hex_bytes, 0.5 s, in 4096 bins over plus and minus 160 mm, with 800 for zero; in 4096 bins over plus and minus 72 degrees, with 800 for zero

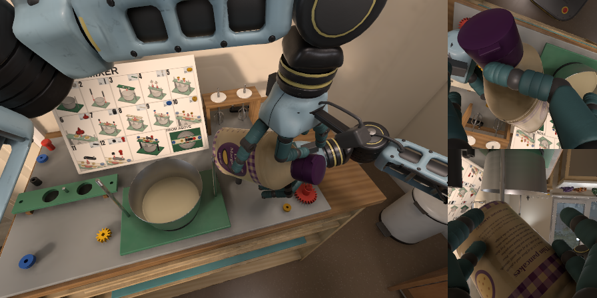R 82 397 262, -94 32 -11, 14 6 -99, 73, tips 18 -45 131, 19 44 131, -19 40 130, -19 -48 128. L 92 273 214, 2 100 0, -84 2 -54, 36, tips 24 -22 109, 19 -75 127, -19 -75 127, -19 75 127. Base. Head 0 50. Camera 1429, 0 77 64, 100 0 0

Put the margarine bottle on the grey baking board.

7F780980880080080059280080080080080080080089E8368007F381F804814802800800800D9478D764702800800800800800800800800800800800800800800
